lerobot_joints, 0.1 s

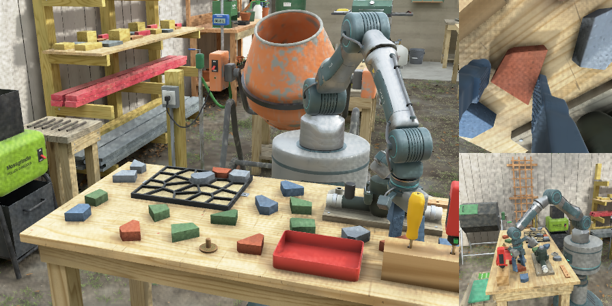R joints -12 48 81 4 61 -108, 617 142 29, -18 2 -98, -87 -47 15, 59. Torso joints 132. Base. Camera 1760 -147 625, -94 -9 -33, -10 100 -1
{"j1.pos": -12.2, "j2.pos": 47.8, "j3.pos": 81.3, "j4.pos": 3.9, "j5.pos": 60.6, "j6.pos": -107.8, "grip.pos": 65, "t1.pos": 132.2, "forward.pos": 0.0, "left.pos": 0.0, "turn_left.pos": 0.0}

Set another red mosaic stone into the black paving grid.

{"j1.pos": -12.2, "j2.pos": 47.8, "j3.pos": 81.3, "j4.pos": 3.9, "j5.pos": 60.6, "j6.pos": -107.8, "grip.pos": 51, "t1.pos": 132.2, "forward.pos": 0.0, "left.pos": -0.2, "turn_left.pos": 0.0}
